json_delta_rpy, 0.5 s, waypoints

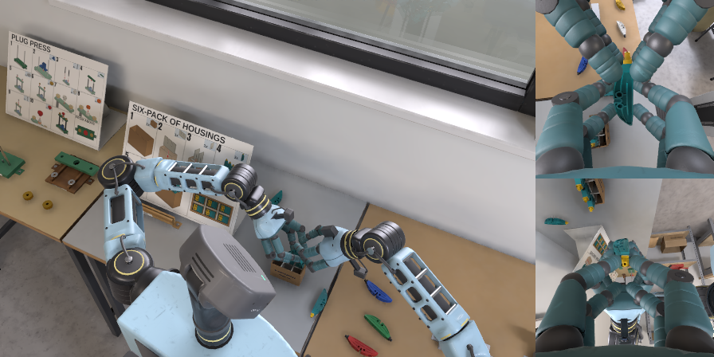R 360 -18 305, -5 71 -70, -100 -3 4, 8, tips 19 -11 131, 19 13 131, -19 9 131, -19 -11 131. L 361 10 261, 0 -71 -70, -100 0 1, 15, tips 19 14 131, 19 -17 131, -19 -16 131, -19 16 131. Base. Camera -210 -269 1290, 54 34 -77, 55 -83 2

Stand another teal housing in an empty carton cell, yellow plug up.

{"right": {"position": {"x": -0.2, "y": -0.4, "z": 0.7}, "grip": 0.00, "thumb": {"thumb_x": -0.2, "thumb_y": 10.3, "thumb_z": -4.2}, "index": {"index_x": 0.0, "index_y": -13.8, "index_z": -5.6}, "middle": {"middle_x": 0.0, "middle_y": -17.1, "middle_z": -7.6}, "ring": {"ring_x": 0.0, "ring_y": 15.8, "ring_z": -6.7}}, "left": {"rotation": {"roll": 0.3, "pitch": -0.1, "yaw": 0.0}, "grip": 0.01, "thumb": {"thumb_x": 0.0, "thumb_y": -7.2, "thumb_z": -2.2}, "index": {"index_x": 0.0, "index_y": 10.6, "index_z": -3.8}, "middle": {"middle_x": 0.0, "middle_y": 10.0, "middle_z": -3.7}, "ring": {"ring_x": 0.0, "ring_y": -8.9, "ring_z": -3.3}}, "base": {"forward": 0.2, "left": -0.3, "turn_left": -0.1}}
